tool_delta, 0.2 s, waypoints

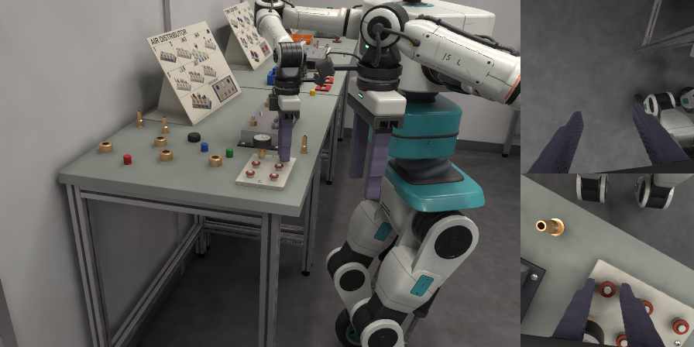R 74 496 1163, 0 100 0, 11 0 -99, 36. L 186 361 734, 0 100 0, -15 0 99, 68. Base. Camera 1390, 1 43 90, 100 -2 0

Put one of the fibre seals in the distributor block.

R500500500500500500482 L500500500500500500500 B500500500
